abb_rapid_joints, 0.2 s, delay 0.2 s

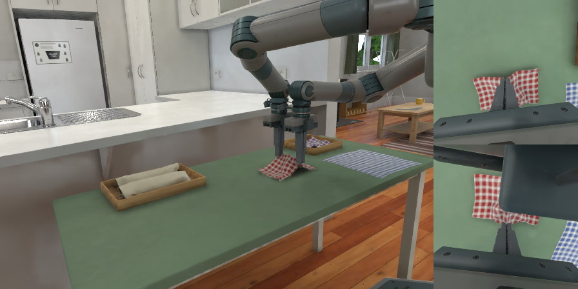R joints 56 -8 -82 82 55 -96 86, 476 184 59, 0 0 -100, 0 -100 0, 2. L joints 86 31 -118 96 82 -61 -112, 593 182 61, 0 0 -100, 0 -100 0, 2. Torso joints 739. Base. Camera -260 1013 413, 82 -51 -25, -54 -84 -5
T_ROB_R: MoveAbsJ [56.1,-7.7,-82.4,82.3,54.8,-96.3,86.0], vmax, fine, tool0;
T_ROB_R: g_MoveTo 1.8;
T_ROB_L: MoveAbsJ [86.0,31.2,-118.2,96.2,82.3,-60.6,-112.1], vmax, fine, tool0;
T_ROB_L: g_MoveTo 1.8;
Set_torso [738.6];
Set_base [0.0,0.0,0.0];

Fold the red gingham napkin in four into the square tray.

T_ROB_R: MoveAbsJ [57.1,-7.7,-81.4,84.3,55.8,-98.4,87.1], vmax, fine, tool0;
T_ROB_L: MoveAbsJ [87.9,31.9,-118.0,97.2,83.8,-61.0,-113.1], vmax, fine, tool0;
T_ROB_L: g_MoveTo 2.0;
Set_base [0.0,0.1,0.0];
